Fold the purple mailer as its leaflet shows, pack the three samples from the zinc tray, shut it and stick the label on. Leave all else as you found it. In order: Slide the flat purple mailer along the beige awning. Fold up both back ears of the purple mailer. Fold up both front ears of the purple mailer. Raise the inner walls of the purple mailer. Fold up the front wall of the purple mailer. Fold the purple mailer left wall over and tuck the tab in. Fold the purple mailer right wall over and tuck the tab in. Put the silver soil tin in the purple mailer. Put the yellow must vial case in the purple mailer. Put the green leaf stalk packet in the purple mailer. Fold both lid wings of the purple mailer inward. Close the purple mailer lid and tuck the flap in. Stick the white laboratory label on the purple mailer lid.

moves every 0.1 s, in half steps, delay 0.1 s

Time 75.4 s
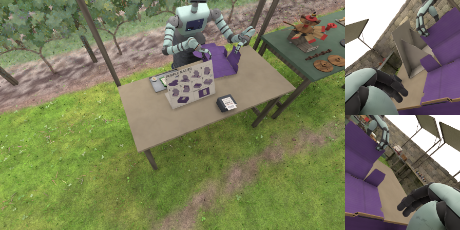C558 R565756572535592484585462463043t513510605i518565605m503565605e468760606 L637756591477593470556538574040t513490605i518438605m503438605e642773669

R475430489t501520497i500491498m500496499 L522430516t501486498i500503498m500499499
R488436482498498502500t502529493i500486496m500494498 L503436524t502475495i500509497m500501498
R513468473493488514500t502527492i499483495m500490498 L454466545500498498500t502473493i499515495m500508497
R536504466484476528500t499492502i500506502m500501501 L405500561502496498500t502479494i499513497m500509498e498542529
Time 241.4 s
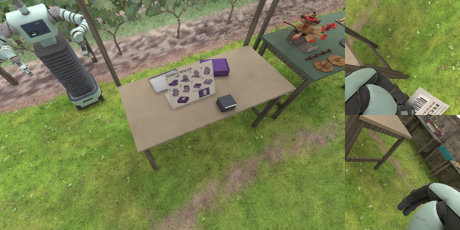C558 R176746519500600500572500431044t513511605i517567605m504568605e091731534 L290739569476582552465443574000t512466604i517458605m503458605e287702635

B483513493
B487509495
B492506497
hold
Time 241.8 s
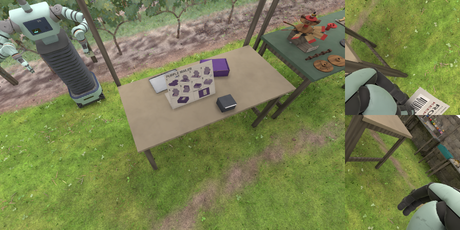C558 R175746527500600500571500429044t513511605i517567605m504568605e090731546 L289740575476582552467443575000t512466604i517458605m503458605e288702642

B500504499
B500509498
B500516497
B500523496
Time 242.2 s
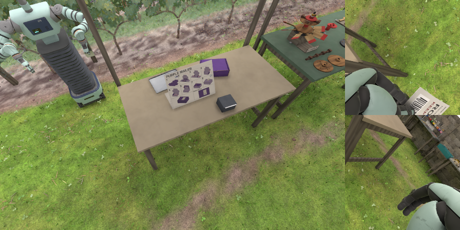C558 R176747528500600501570500429044t513511605i517567605m504568605e091731548 L290739575477582553467443575000t512466604i517458605m503458605e289702643

B500529494
B500536493
B500542492
B500547490
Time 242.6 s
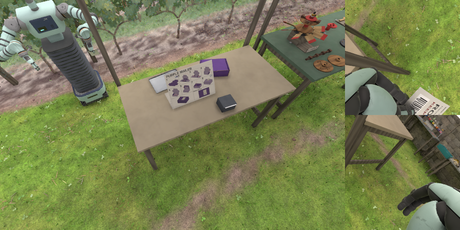C558 R186746535500600501569500428044t513511605i517567605m504568605e100731556 L301739581478582553468443576000t512466604i517458605m503458605e300702648

B500552489
B499557489
B499560488
B500564487
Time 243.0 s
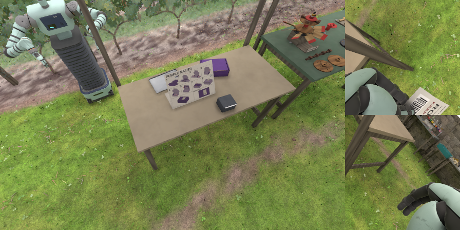C558 R203746546500600501567500426044t513511605i517567605m504568605e116731569 L319739588480582554471443577000t512466604i517458605m503458605e319702655

B501567487
B500569487
B500571486
B500571486
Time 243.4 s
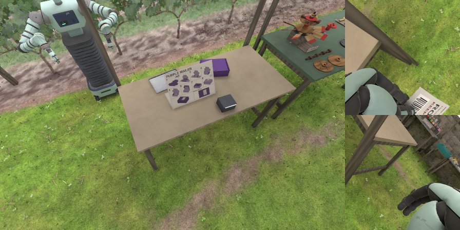C558 R224746559500600501564500423044t513511605i517567605m504568605e138731585 L343740596482582554474443578000t512466604i517458605m503458605e345702662

B500571486
B500571486
B500570486
B500568487
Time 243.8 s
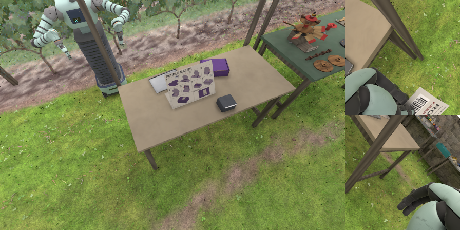C558 R248746572500600500560500420044t513511605i517567605m504568605e163731602 L367739604484582555478443579000t512466604i517458605m503458605e372702670

B500565487
B500562487
B500558488
B500554490
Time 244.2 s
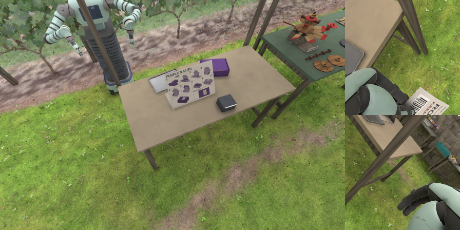C558 R269746583500600500557500418044t513511605i517567605m504568605e186731616 L390740609486582556481443580000t512466604i517458605m503458605e398702675

B500549491
B500544491
B500538492
B500532494
